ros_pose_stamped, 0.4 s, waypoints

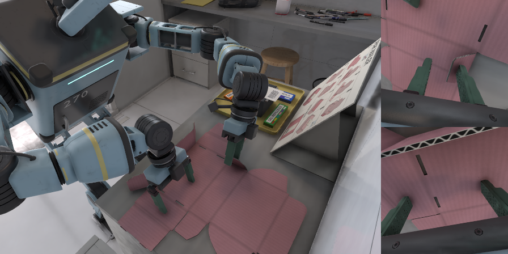R 568 -85 777, 25 0 -97, 2 100 0, 110. L 647 72 825, 5 -37 -93, 0 93 -37, 40. Base. Camera 851 -364 1372, -47 58 -67, 80 60 -4
right_pose: {position: {x: 0.5677, y: -0.0851, z: 0.7766}, orientation: {x: 0.011, y: 0.992, z: -0.001, w: 0.127}}
right_gripper: {position: 0.1095}
left_pose: {position: {x: 0.6467, y: 0.0723, z: 0.8248}, orientation: {x: -0.002, y: 0.982, z: -0.189, w: 0.023}}
left_gripper: {position: 0.0399}
base: {forward: 0.0000, left: 0.0000, turn_left: 0.000}

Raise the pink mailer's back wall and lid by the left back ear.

right_pose: {position: {x: 0.5668, y: -0.0870, z: 0.7558}, orientation: {x: 0.005, y: 0.993, z: 0.002, w: 0.118}}
right_gripper: {position: 0.1100}
left_pose: {position: {x: 0.6683, y: 0.0949, z: 0.8030}, orientation: {x: 0.000, y: 0.998, z: -0.064, w: -0.020}}
left_gripper: {position: 0.0299}
